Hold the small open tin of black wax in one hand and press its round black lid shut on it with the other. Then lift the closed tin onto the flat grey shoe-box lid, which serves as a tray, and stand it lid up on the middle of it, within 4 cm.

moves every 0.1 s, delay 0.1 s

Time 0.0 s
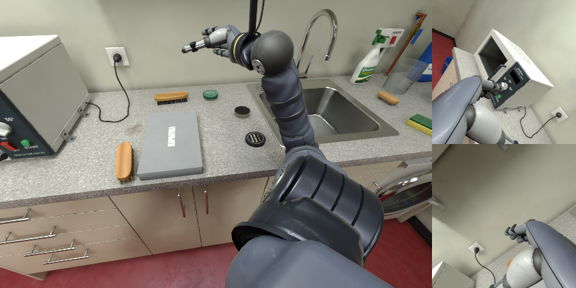C545 R491536377409521535535498593096t515488623i521606624m504606625r487607622l472604602e564598339 L411550293506522597600497495096t515512623i521394624m504394625r487393622l472396602e385578196

hold
R500497500 L500497500
R500491500e500491500 L500491500e500491500
R500483500e500483499 L500483500e500483499
R500476499e500477500 L500476499e500477500
R500473499e500473503 L500473499e500475502
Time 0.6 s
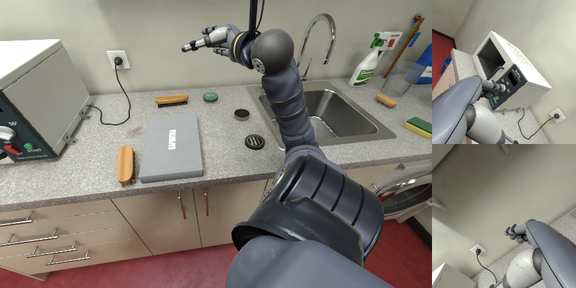C545 R491536377409521535535498593096t515488623i521606624m504606625r487607622l472604602e564599339 L411549293506522597600497495096t515512623i521394624m504394625r487393622l472396602e385579196

R500474500e500474503 L500474499e499476502
R500479500e500479500 L500479500e500479500
R500480500e500480499 L500480500e500480500
R500482500e500483498 L500483500e500481498
R500488499e499490496 L500489500e501486497
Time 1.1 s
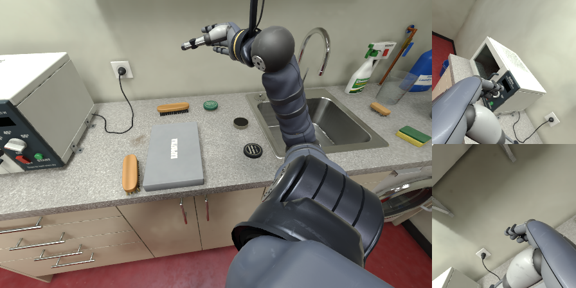C545 R491535377409521535535498594096t515488623i521606624m504606625r487607622l472604602e564598340 L411548293505522597600497495096t515512623i521394624m504394625r487393622l472396602e384578197

R500496499e500497496
R500500500e500500499
L500500500
hold
hold
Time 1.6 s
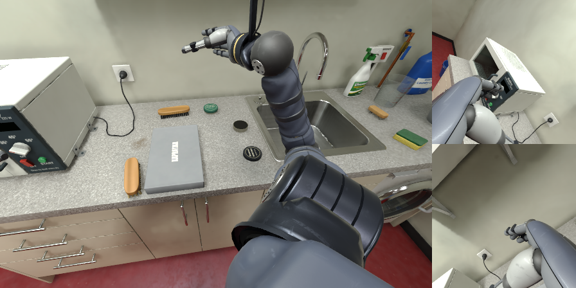C545 R491536377409521535535498593096t515488623i521606624m504606625r487607622l472604602e564599339 L411550293506522597600497495096t515512623i521394624m504394625r487393622l472396602e385578196

R497501510t500505501i500495501m500495500r500495500l500497502 L500499500497501497500t500493501i500507501m500507500r500508500l500505503
R495504522 L500499501494502494500t500489501i500512501m500512500r500512500l500509505
R496511532498501497500i500494501m500495500r500495500l500497502 L499501504492503491500t500488501i500513501m500512500r500512500
R500518538496502493500t500503501i500499500m500499500r500496500l500497502 L498503508492504487500t500487500i500512500m500512500r500512500l501510504
R507525538496503490500t500511502i500495501m500498500 L499503510492505485500t500488500i500511500m500512500r500512500l501510503
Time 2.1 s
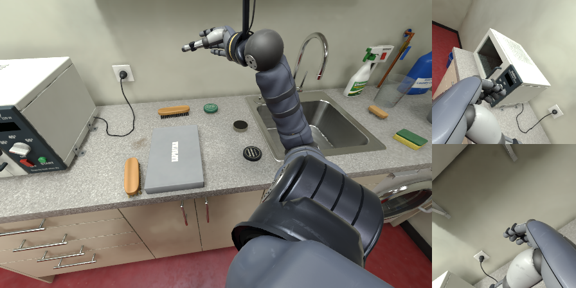C545 R490540388410525535536499593093t515493624i521599625m504601625r488601622l472601604e564599339 L411551294512530595599486492079t515500624i521407626m504406625r488405622l472404607e384576198

R513531535495504489500t500502500i500499500m500497500e510500495 L500504511493505484500t500487500i500511500m500512500r500512500l500509502e500497508
R518535532494504489500t500508501i500496501e511502493 L499505511495504482500t500489500i500510500m500512500r500511500l500507501
R520536528494504488500t500515501i500492501m500495500e510503492 L499506513496504482500t500486499i500506500m500503500r500505500l500505500
R521538525494505487500t500497499i500501499m500499500e509503492 L499508514497504482500t500499500m500502500r500502500
R522540523494505487500i500504499m500501500e510502492 L498508514498503481500t500495499i500505499m500503499r500502500l500504500
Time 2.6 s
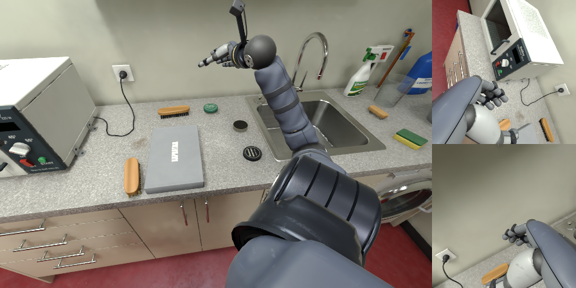C545 R497556404418544537541500591079t515503626i521595626m504598625r488599622l472599605e568599336 L411553300528533590590457488048t515484624i521421626m504421625r488420622l473416609e385576202

R523540520493504487500t500488498 L499509514499502481500t502478495i500515497m500510498
R524540518493504487500 L499509515500502481500t500496500i500503500m500501500
R524540517494505486500 L500509515501502481500t500506501i500496501m500499501
R524542516494505486500 L499509514501501481500
R524542515493504487500e509498495 L499509515502500481500
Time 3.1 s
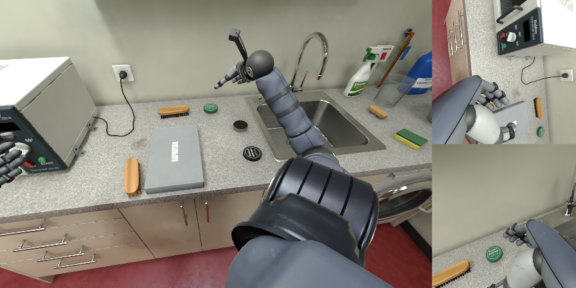C545 R512582416437569536549500587088t515496624i521599625m504599625r488599622l472599605e573600332 L412558309544520588565426484039t515478624i521426625m504423625r488422622l472420609e388583207

R524543514493504487500e509497495 L500509515503500481500
R523543512494504487500e507498496 L500510515503500482500
R522544511495504488500e505500496 L500510515503500482500
R521545510495504488500e504500497 L500510515504499481500
R519545509495504489500e502500498 L500510515505499481500
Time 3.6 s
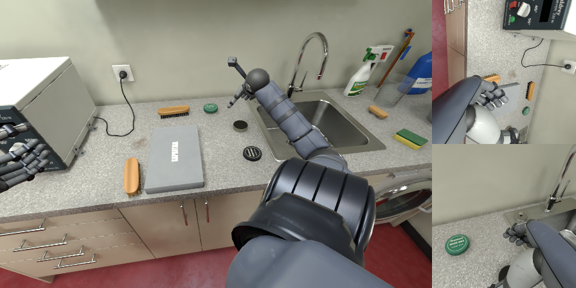C545 R525606423458586530555498584088t515495624i521599625m504599625r488599622l472599605e577600329 L412562317548499588536409480045t515483624i521423626m504423625r488422622l472420609e394592211

R515541507496503492500e501502497 L501510515505499482500
R511536505497502494500 L501510516506499482500
R507529502 L501511516506499482500
R504520501 L501511516507499483500
R501510500 L502510516508499483500
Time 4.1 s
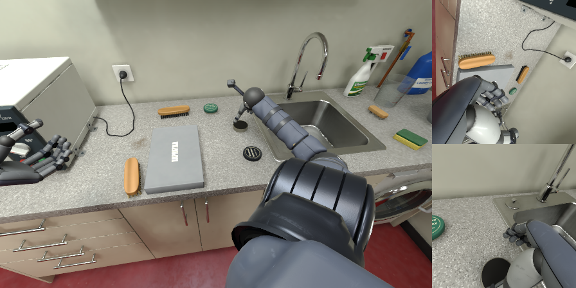C545 R532625426469591526558496582088t515495624i521599625m504599625r488599622l472599605e577602327 L412567325542477588506404472045t515483624i521423626m504423625r488422622l472420609e402603214

R500503500 L502511516508498483500
L502512517509499483500e519517506
L502511519510499484500e513511502
L502511519511499485500e509507501
L502513519512499485500e510507503
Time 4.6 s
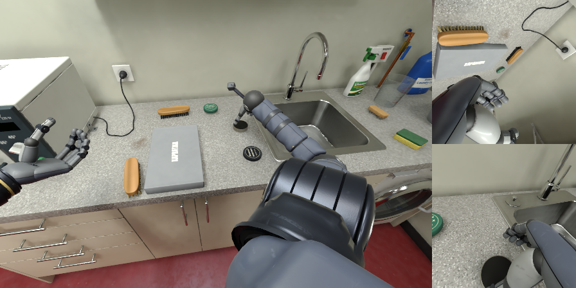C545 R533628426469591526558496582088t515495624i521599625m504599625r488599622l472599605e577603326 L413572336528449581475414455045t515483624i521423626m504423625r488422622l472420609e412612217

L501513520514500487500e517510510
L501512521515500489500e528511520
L501512521516500493500e532508525
L502511519518500497500e528501526
L501508514517500500500e520496524
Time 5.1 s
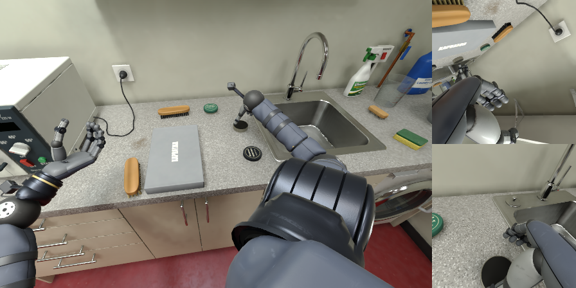C545 R533628426469591526558496582088t515495624i521599625m504599625r488599622l472599605e577603326 L413578346515424563459437434045t515483624i521423626m504423625r488422622l472420609e423617225

L499505509514499503500e512493520
L499502505511499505500e505493514
R500499499 L500500502507499505500e501495508
L500500500503499503500
hold
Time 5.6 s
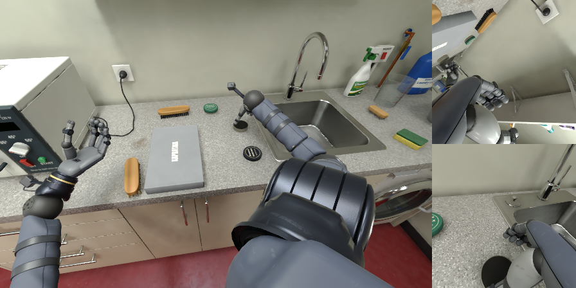C545 R533628426469591526558496582088t515495624i521599625m504599625r488599622l472599605e577603326 L413580349519414547462450422045t515483624i521423626m504423625r488422622l472420609e430614234

L500500500
hold
R500501500
R498506498
R497512495
R497516494
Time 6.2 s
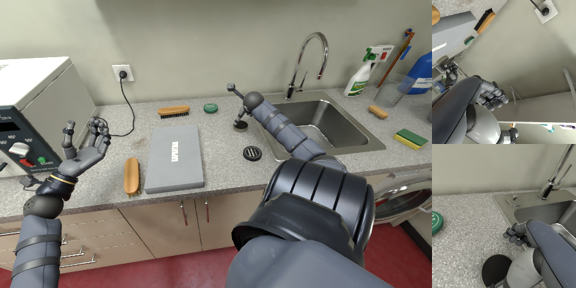C545 R532630425469591526558496582088t515495624i521599625m504599625r488599622l472599605e577603326 L413580350519414546463450422045t515483624i521423626m504423625r488422622l472420609e430614235

R497518495
R498516497
R499512498
R499509498e501500499
R499506499
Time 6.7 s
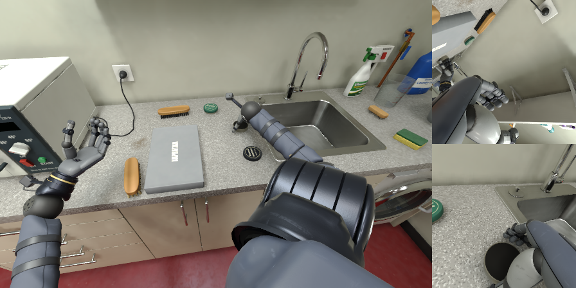C545 R531637424469591526558496581088t515495624i521599625m504599625r488599622l472599605e576607323 L413580350519414547463450422045t515483624i521423626m504423625r488422622l472420609e430614235

hold
R500503500
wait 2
R500501500t500505500i500496500m500496500r499495500l500499501
R500499500t500513500i500488500m500488500r499487500l501492503
R500498500m500488500l501491504
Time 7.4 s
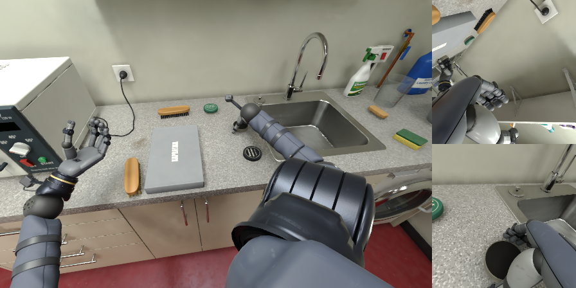C545 R531638424470591527558495581087t515496624i521598625m504598625r488599621l472599605e576607323 L413580350519414546463450422045t515483624i521423626m504423625r488422622l472420609e430614235

R500499500t500512500i500489500m500488500r500487500l500488503
Rt500503500i500499500m500499500r500494500l499495501
Rt500510500i500497500m500498500r500497500
Rt501519499i500494500m500496499r500501500
Rt501523498i500490500m500494499
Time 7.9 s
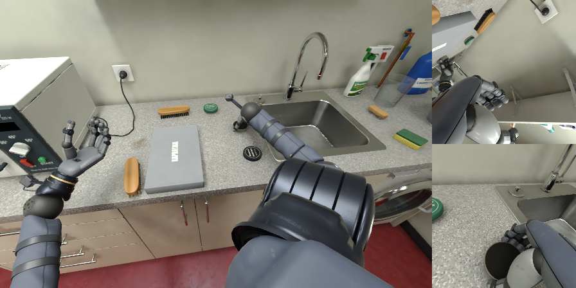C545 R531638424470591527558496582066t515507624i521587625m504589625r488585621l472586610e576606323 L413580350519414546463450422045t515483624i521423626m504423625r488422622l472420609e430614235

Rt501523498i499488500m500490499r500500501
Ri499487499r500497501l500498500
hold
hold
R499493500
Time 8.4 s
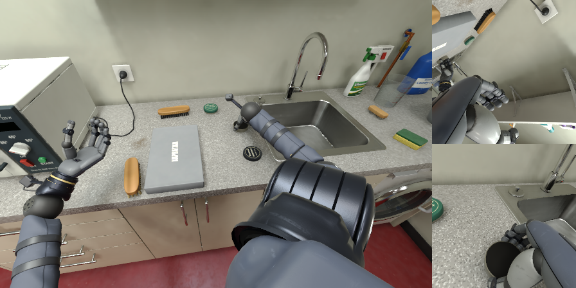C545 R531638424469591527558496581063t515509625i521587625m503589625r488585622l472585610e576606323 L413580350519414546463450422045t515483624i521423626m504423625r488422622l472420609e430614235

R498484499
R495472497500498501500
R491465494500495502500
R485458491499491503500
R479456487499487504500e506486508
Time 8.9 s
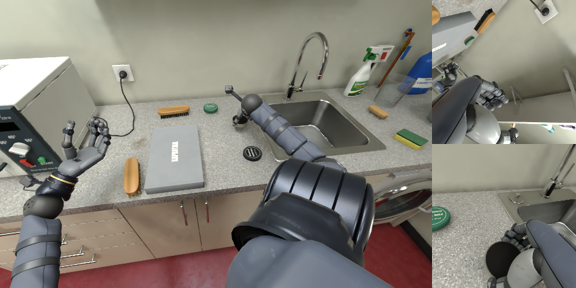C545 R529627422467591525555497583063t515509625i521586625m503588625r488584622l472584610e577604325 L413580350519414547463450422045t515483624i521423626m504423625r488422622l472420609e430614234

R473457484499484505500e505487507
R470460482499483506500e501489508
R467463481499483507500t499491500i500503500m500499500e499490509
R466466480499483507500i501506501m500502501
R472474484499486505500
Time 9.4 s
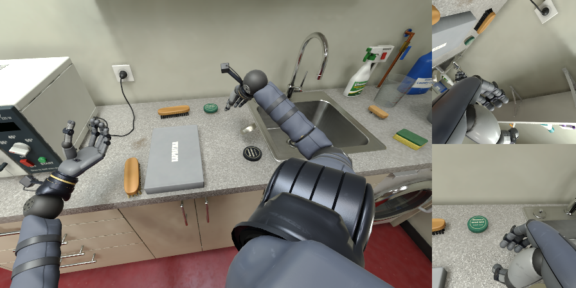C545 R515607414455588514532502595033t516529623i520575625m504580625r488583622l472584610e579597329 L413580350519414546463450422045t515483624i521423626m504423625r488422622l472420609e430614235

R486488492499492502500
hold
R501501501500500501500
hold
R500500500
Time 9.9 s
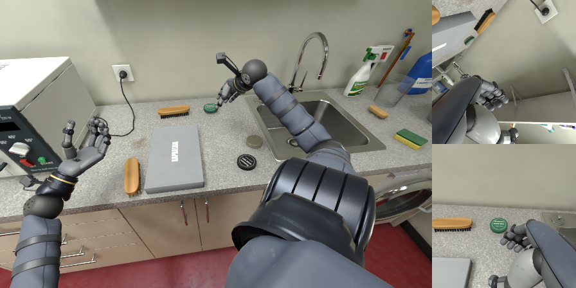C545 R506598409448585505516504599054t515512624i521581626m504582625r488583622l472584610e578595332 L413580350519414547463450422045t515483624i521423626m504423625r488422622l472420609e430614235

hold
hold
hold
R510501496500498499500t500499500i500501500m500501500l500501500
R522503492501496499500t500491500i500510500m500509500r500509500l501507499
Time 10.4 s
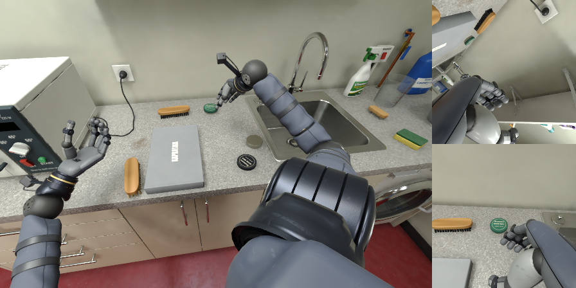C545 R506598409448585505516504599054t515512624i521581626m504582625r488583622l472584610e578596332 L413580350519414547463450422045t515483624i521423626m504423625r488422622l472420609e430614235

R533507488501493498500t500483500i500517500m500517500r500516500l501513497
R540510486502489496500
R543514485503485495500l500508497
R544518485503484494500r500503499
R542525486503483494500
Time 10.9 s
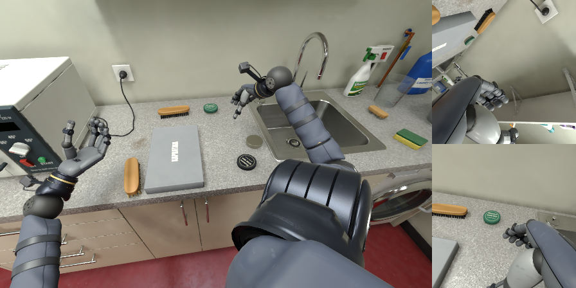C545 R521602403451587501503501600086t515497624i521597626m504598626r488598622l473595607e583603319 L413580350520414546463450422045t515483624i521423626m504423625r488422622l472420609e430614235

R538530487503484494500
R528533490503486495500
R519532493502489496500
R510528496501493497500
R504520498501497498500
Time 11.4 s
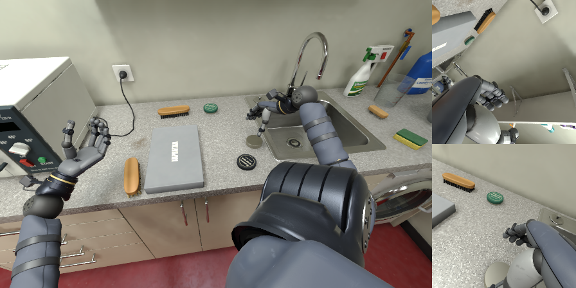C545 R542619396461592493473496596089t515495624i521598626m504599625r488599621l472599605e587609307 L413579350520414546463450422045t515483624i521423626m504423625r488422622l472420609e430614235

R501510499
R500503500
hold
hold
R500508500
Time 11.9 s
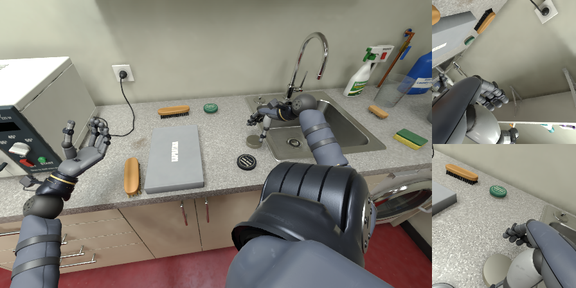C545 R543624395463593492470496595089t515495624i521598626m504599625r488599621l472599605e587610305 L413580350519414547463450422045t515483624i521423626m504423625r488422622l472420609e430614235

R500516500
R500520501
R500521501500499500500
R500519500
R500516500
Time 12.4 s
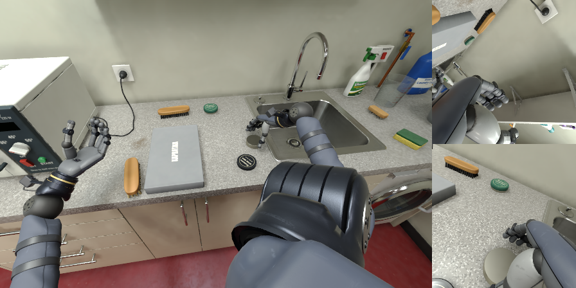C545 R543634396463593492469496595089t515495624i521598626m504599625r488599621l472599605e585612303 L413580350519414547463450422045t515483624i521423626m504423625r488422622l472420609e430614235

R500511500
R500508500
hold
hold
hold
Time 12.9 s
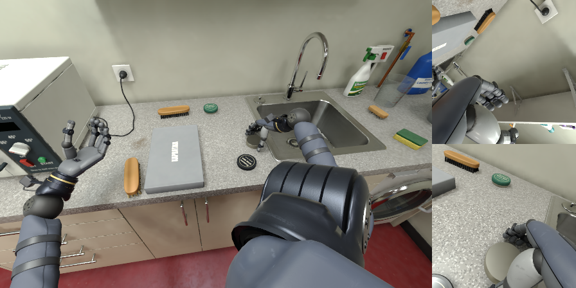C545 R543638396463593492469496595089t515495624i521598626m504599625r488599621l472599605e584614302 L413580350519414547463450422045t515483624i521423626m504423625r488422622l472420609e430614235

Rt500509500i500492500m500492500r500491500l500495502
Rt500513500i500489500m500488500r500487500l500492504
Rt500512500i500489500m500488500r500487500
Ri500496500r500494500l500492502
Rt500506500i500498500m500499500r500496500l500494501
Rt501515500i499495500m500497500r500498500l500498500
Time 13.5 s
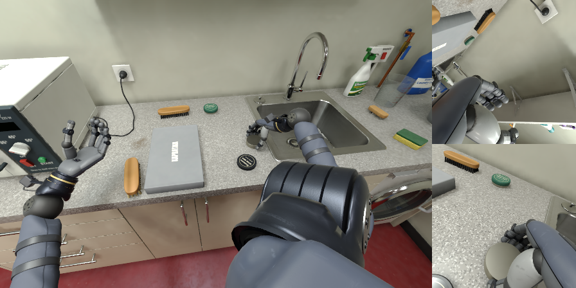C545 R543638396463593492469496595067t515506624i521587626m504588626r488587621l473587610e584614302 L413580350519414547463450422045t515483624i521423626m504423625r488422622l472420609e430614235

Rt501523498i499491500m500495499
Rt501521498i499490500m500493499
Rt500521497i500488499m501490498r500497500l499501498
Ri500487500m501489499
Ri500487499
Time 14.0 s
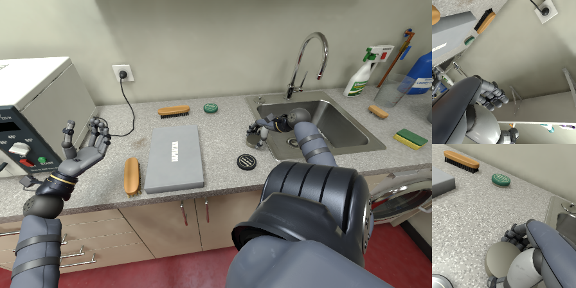C545 R543638396463593492469496595063t516510624i521586625m504589625r488586621l473583610e584614302 L413580350519414547463450422045t515483624i521423626m504423625r488422622l472420609e430614235

hold
hold
hold
R499493499 L499499498500496501500t500508500i500492500m500492500r500492500l500493500e499504494
R497485498 L498499496500491502500t500517500i500483500m500484500r500484500l500485498e498508488
R491476497 L495499491499488504500t500521500i500479500m500480500r500481500l500483496e495511481
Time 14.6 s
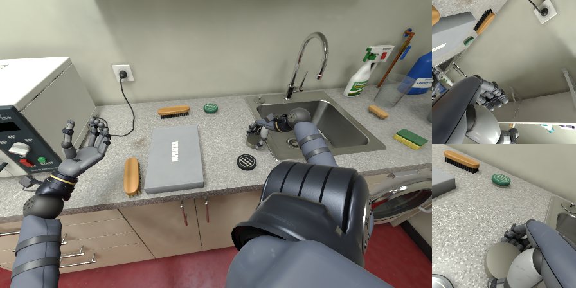C545 R543638396463593492469496595063t515509624i521585625m504588625r488585621l473584609e584614302 L413579350519414547464450422045t515483624i521423626m504423625r488422622l472420609e430614234

R483470494 L491498484498486507500r500486500e491512475
R472467491 L487497477497486510500l500495498e488512470
R464468487e502493510 L483497473496487512500t500502500l500498499e482508466
R458471485 L481495470495489514500
R454476484 L480494469494491515500
